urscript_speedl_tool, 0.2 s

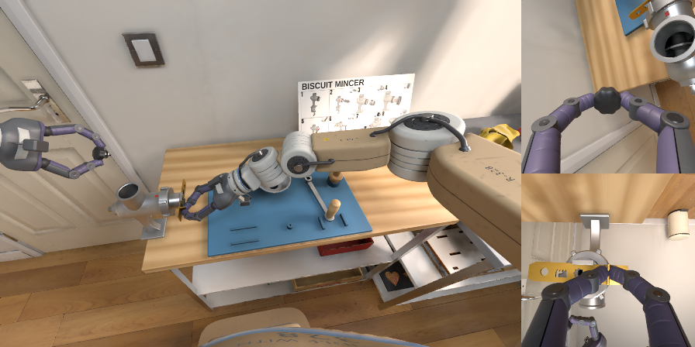R -182 448 274, -84 52 -12, 14 -2 -99, 0, tips 0 -7 145, 0 7 146. L -369 326 344, 41 72 56, -8 64 -76, 23, tips 0 19 145, 0 -20 146. Base. Head -9 49. Camera 581, 0 75 66, 100 0 0

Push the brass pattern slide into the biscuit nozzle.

speedl(in_tool([-0.002, -0.052, 0.003, 0.00, 0.00, 0.00]), a=5) # right
rq_move(255) # right
set_thumb([0.000, 0.000, 0.000]) # right
set_index([0.000, 0.000, 0.000]) # right
speedl(in_tool([0.000, 0.000, 0.000, 0.00, 0.00, 0.00]), a=5) # left
rq_move(239) # left
set_thumb([0.000, 0.000, 0.000]) # left
set_index([0.000, 0.000, 0.000]) # left
set_base([0.000, 0.000, 0.00])
set_head([0.00, 0.00])
